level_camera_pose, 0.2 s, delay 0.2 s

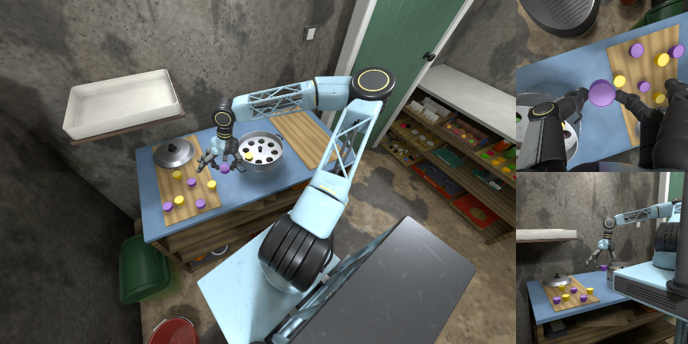R -152 715 575, -12 99 -9, -99 -13 -7, 42, tips 0 -34 176, 30 110 168, 0 31 178, -30 113 167. Camera 925, 0 80 60, 100 0 0
R462679394488599491401487493042t500500500i500500500m500500500r500500500

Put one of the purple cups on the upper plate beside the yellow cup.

R484679408489599490403487482027t500503499m500496499r500504497
